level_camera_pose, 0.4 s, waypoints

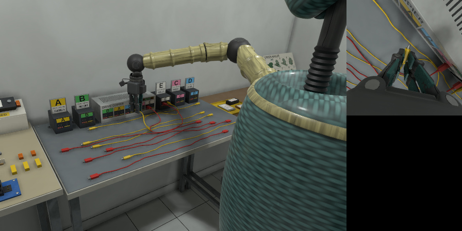R -158 517 1201, -1 100 1, 42 0 91, 11. Base. Camera 598, 2 41 91, 100 -6 0
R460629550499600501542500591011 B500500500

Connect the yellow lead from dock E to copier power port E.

R486628569500600500579500561000
